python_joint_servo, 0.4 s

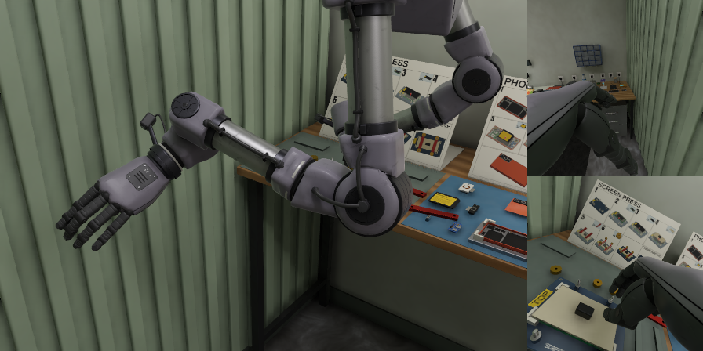R joints -35 -3 94 -53 -72 133, 152 -383 948, 16 -19 -97, -30 -94 14, 28, tips 15 25 124, 22 69 126, 5 68 125, -11 40 62, -27 38 56. L joints -17 15 126 140 76 -78, 414 364 1132, 59 17 -78, -6 -96 -26, 96, tips 15 12 123, 26 -105 124, 5 -106 125, -16 -106 122, -40 -102 103. Torso joints 740. Base. Camera -144 999 1630, 33 -82 -47, -93 -37 -1
right.servo_j([-0.615, -0.060, 1.639, -0.921, -1.253, 2.318])
right.gripper.move(0.028)
right.move_thumb(0.015, 0.025, 0.124)
right.move_index(0.022, 0.069, 0.126)
right.move_middle(0.005, 0.068, 0.125)
right.move_ring(-0.011, 0.040, 0.062)
right.move_little(-0.027, 0.038, 0.056)
left.servo_j([-0.304, 0.257, 2.191, 2.450, 1.333, -1.369])
left.gripper.move(0.096)
left.move_thumb(0.015, 0.012, 0.123)
left.move_index(0.026, -0.105, 0.124)
left.move_middle(0.005, -0.106, 0.125)
left.move_ring(-0.016, -0.106, 0.122)
left.move_little(-0.040, -0.102, 0.103)
torso.move(0.740)
base.move(0.000, 0.000, 0.000)

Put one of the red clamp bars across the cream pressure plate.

right.servo_j([-0.753, -0.056, 1.633, -0.963, -1.316, 2.406])
right.gripper.move(0.030)
right.move_index(0.023, 0.069, 0.126)
right.move_middle(0.005, 0.069, 0.125)
right.move_ring(-0.012, 0.040, 0.065)
right.move_little(-0.027, 0.037, 0.059)
left.servo_j([-0.304, 0.257, 2.192, 2.449, 1.333, -1.369])
